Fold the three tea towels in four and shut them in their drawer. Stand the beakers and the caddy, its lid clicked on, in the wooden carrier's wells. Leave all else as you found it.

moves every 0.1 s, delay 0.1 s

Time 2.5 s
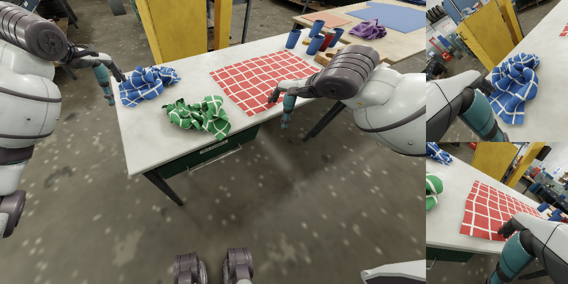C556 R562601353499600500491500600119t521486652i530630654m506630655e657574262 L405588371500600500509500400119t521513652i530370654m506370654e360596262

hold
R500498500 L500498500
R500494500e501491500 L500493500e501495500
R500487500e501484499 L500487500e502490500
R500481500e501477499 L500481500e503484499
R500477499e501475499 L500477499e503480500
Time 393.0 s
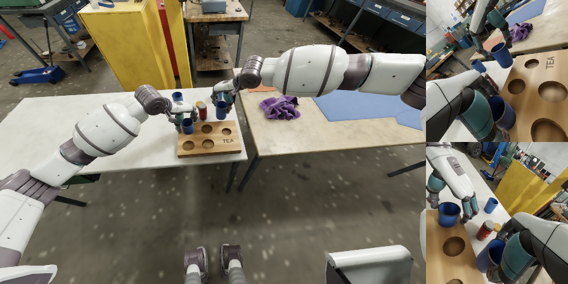C556 R509629390500600500431500573055t521518653i530595654m505591655e627545320 L466641372500600500438500421080t521493653i530392655m505393654e366603275

L500484500
L500474500
L499470501e495486509
L495469508
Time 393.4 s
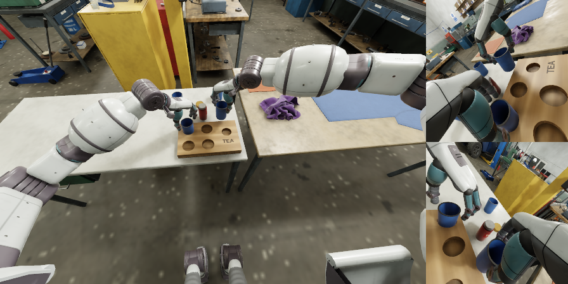C556 R509629390500600500431500573055t521518653i530595654m505591655e627545320 L466634372500600500438500421080t522493653i530392655m505392654e366602276

L491473517500499500500
L488482525500498500500
L487490529500497500500
L486495532500497500500
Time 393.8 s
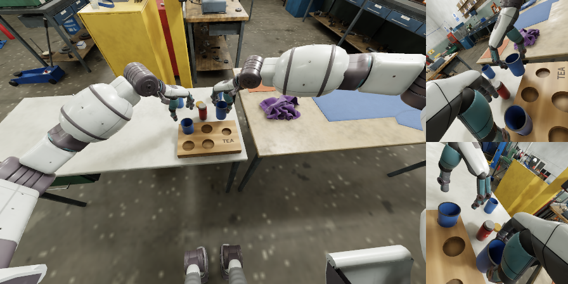C556 R509628390500600500431500573055t521518653i530595654m505591655e627545320 L462625379500600500440500420080t522493653i530392655m505392654e365596281

L487497533500497500500
L487498533500497500500
R500500499 L488499532500497500500
R496500497 L488498533501498500500
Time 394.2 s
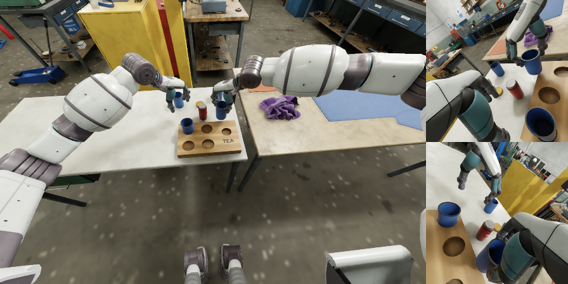C556 R509629390500600500431500573055t521518653i530595654m505591655e627545319 L456624393500600499443499418080t522493653i530392655m505392654e369594287

R492499494500499500500 L489498533501498500500
R487499490500498500500 L488499533501497501500
R483500486501498500500 L488499533501497500500
R480500484500498500500t502513498 L488500533501497500500
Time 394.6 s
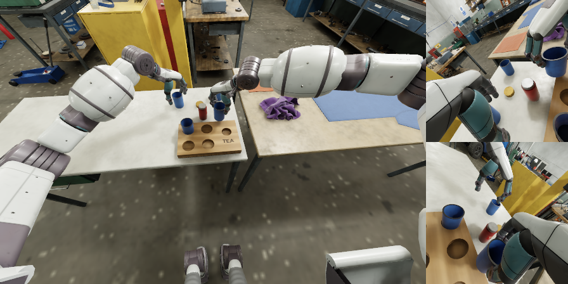C556 R506628387500600500430500571055t521518653i530595654m505591655e626545320 L452623406500600499446500416080t522493653i530392655m505392654e374593293

R480500485500497500500e491499507 L489500533501497500500e512491517
R481500485500497500500 L489501533501497501500
R482501485500497500500 L489504532
R482503485 L491513529500498500500
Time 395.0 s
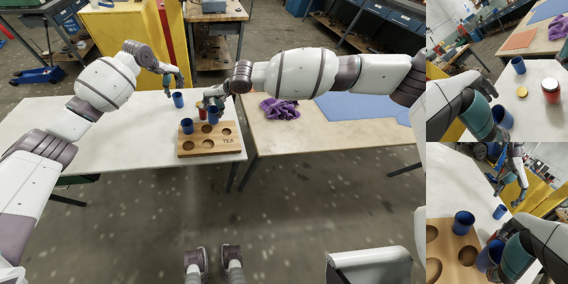C556 R498629381500600500428500569055t522518653i530595654m505591655e622546323 L447623420500600500449500414080t522493653i530392655m505392654e379590300

R482504486500498500500 L493520524
R485508488500498500500 L495529514
R488510490 L498533505501499501500
R492509493 L499533500
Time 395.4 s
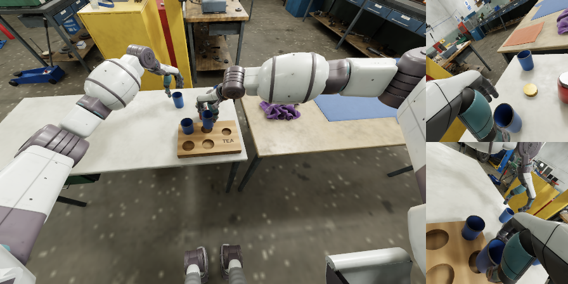C556 R491631375500600500426500567055t522518653i530595654m505591655e619548325 L444632428500600499450499413080t522493653i530392655m505392654e385590304

R495506495500499501500 L500527499
R498503498 L500521499501500500500
R499502499 L501515500
Re498496502 L501508500
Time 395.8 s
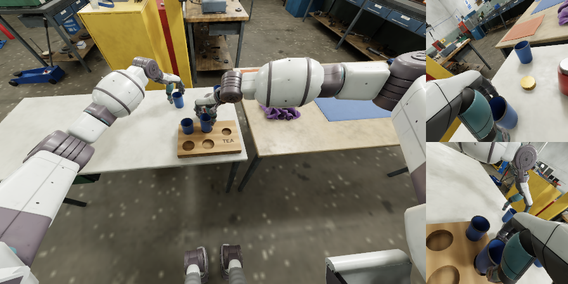C556 R489634374500600500425500566055t522518653i530595654m505591655e617551325 L444642428500600500451500413080t522493653i530392655m505392654e387595302

hold
Rt500512499m501495498
hold
hold
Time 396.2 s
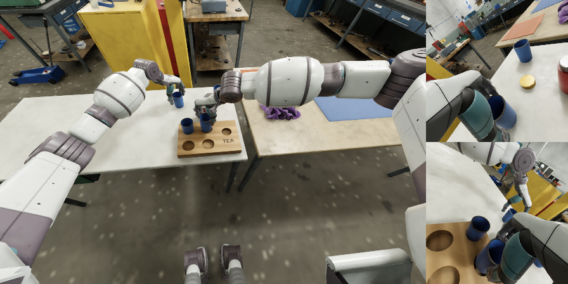C556 R489634374500600500425500566055t522518653i530595654m506591654e617549326 L444643428500600500451500413080t522493653i530392655m505392654e387596302

hold
R501501500 Lt500497500i500503500m500503500
R502503500 Lt500495500i500505500m500505500
R502507500
R501509500 Lt500496500i500505500m500505500
